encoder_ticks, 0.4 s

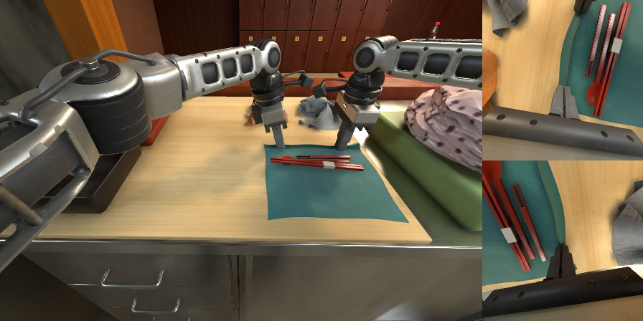R joints 106 37 -111 71 106 -83 -57, 549 -255 13, 1 0 -100, 100 -3 1, 2. L joints 96 -10 -99 36 115 -77 -48, 554 -100 16, -1 -29 -96, -100 3 0, 2. Torso joints 374. Base. Head 0 40. Camera 124 0 315, 77 0 -64, 0 -100 0
3255,2466,781,2854,3252,1100,1395,2,3145,1935,916,2455,3355,1169,1498,2,374,0,0,2048,2048,2502

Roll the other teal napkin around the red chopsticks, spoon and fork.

3279,2492,786,2907,3235,1109,1422,3,3172,1968,918,2537,3340,1192,1542,3,374,0,0,2048,2048,2503
